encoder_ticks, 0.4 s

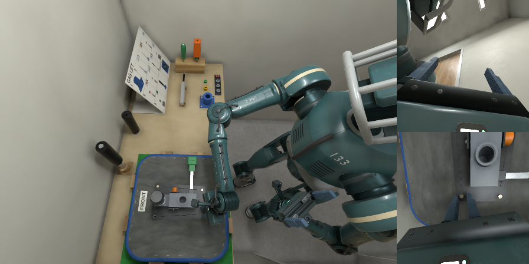R joints 78 3 -94 81 59 -82 88, 497 56 120, 33 -3 -94, -12 -99 -1, 20. L joints -10 18 -33 130 13 76 -149, 226 157 421, -6 11 99, 95 31 2, 110. Torso joints 411. Base. Camera 559 105 964, -16 -43 -89, -95 30 3
2930,2087,980,2974,2719,1115,3055,20,1935,2255,1673,3522,2192,2909,356,110,411,0,0,2048

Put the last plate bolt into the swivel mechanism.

2964,2329,958,3295,2729,1170,2894,20,1935,2255,1673,3522,2192,2909,356,110,411,0,0,2048
